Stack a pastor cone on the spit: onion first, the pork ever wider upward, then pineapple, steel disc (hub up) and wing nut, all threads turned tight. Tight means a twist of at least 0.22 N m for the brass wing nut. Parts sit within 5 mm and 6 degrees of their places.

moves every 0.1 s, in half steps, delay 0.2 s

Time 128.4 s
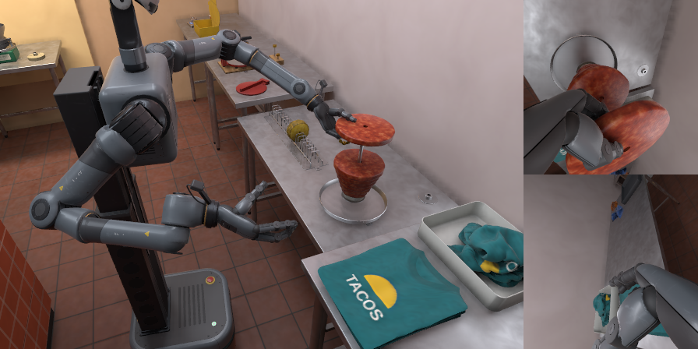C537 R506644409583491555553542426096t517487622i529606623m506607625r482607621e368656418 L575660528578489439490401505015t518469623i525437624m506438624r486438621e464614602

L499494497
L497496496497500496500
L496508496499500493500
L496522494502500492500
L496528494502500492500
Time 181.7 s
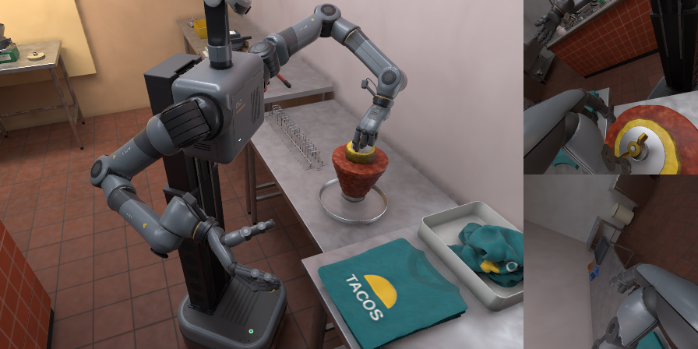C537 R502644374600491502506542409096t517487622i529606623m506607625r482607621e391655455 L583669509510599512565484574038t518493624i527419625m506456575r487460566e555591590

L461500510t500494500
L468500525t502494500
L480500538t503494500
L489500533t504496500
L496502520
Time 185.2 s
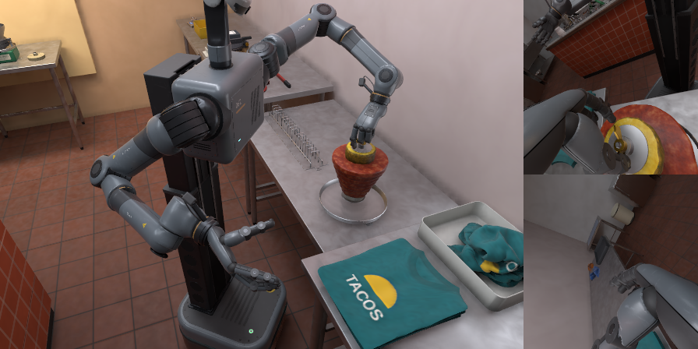C537 R502644374600491502506541409096t517487622i529606623m506607625r482607621e391655455 L583669515510599512565484574035t520489624i527419625m506456575r487460566e552591593

L473498469
L464500481t498497500
L461500496t499495500
L461500512t500494500
L466500523t501494500
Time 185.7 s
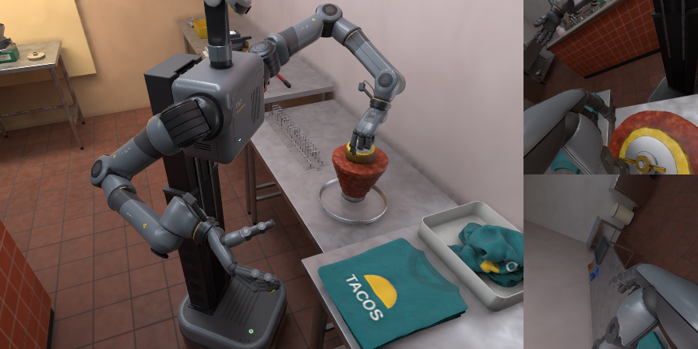C537 R502644374600491502506542409096t517487622i529606623m506607625r482607621e391655455 L579669506510599512565484574039t515493623i527419625m506456575r487460566e555590589

L479500534t503494500
L492500541
L506500542t504498501
L522502536t504501501
L524502524t503503501
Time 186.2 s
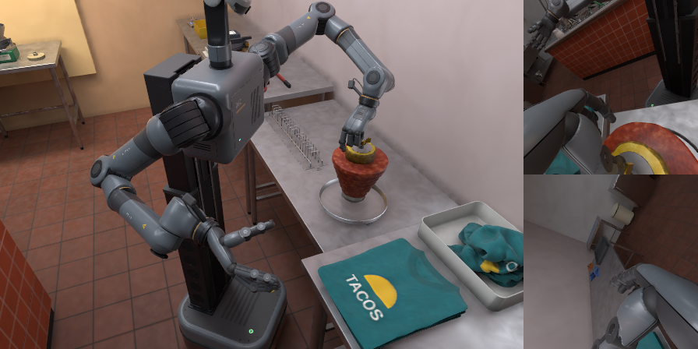C537 R502644373600491502506542409096t517487622i529606623m506607625r482607621e391655455 L572669512510599512565484574031t514485623i527419625m506456575r487460566e550590596

L515502511t502506501
Lt500506500
Lt499507500
hold
Lt498506500
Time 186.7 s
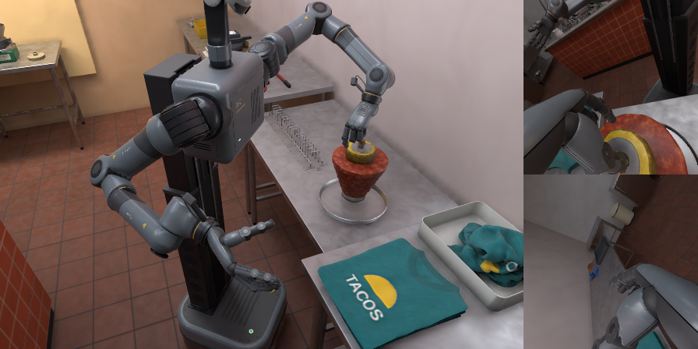C537 R502644374600491502506542409096t517487622i529606623m506607625r482607621e391655455 L576669518510599512565484574031t519485624i527419625m506456575r487460566e548591598

L502498500
Lt498505500
Lt498504500
Lt497503500
L510500499t497503499
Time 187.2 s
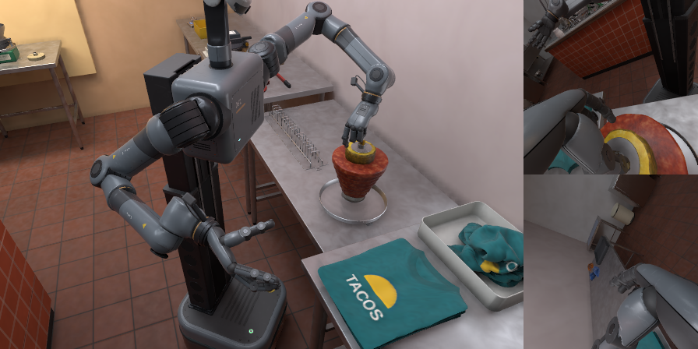C537 R502644374600491502506542409096t517487622i529606623m506607625r482607621e391655455 L576669518510599512565484574035t518489624i527419625m506456575r487460566e548591598

L524500500t497502499
L532500495
L531502489t498501500
L521502488
hold
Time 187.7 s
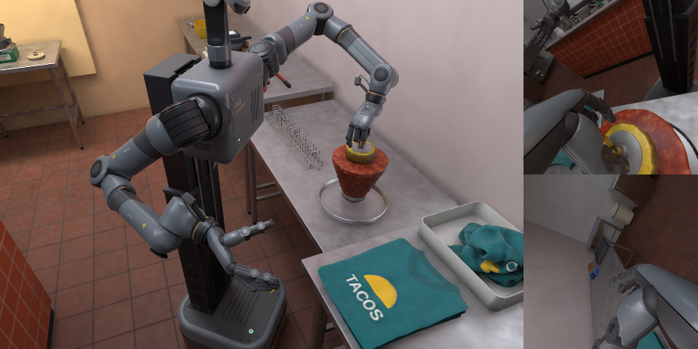C537 R502644374600491502506541409096t517487622i529606623m506607625r482607621e391655455 L580669517510599512565484574036t517490623i527419625m506456575r487460566e550591596

Lt498499500
Lt499498500
hold
L505500489t499497500
L510500475t500497500
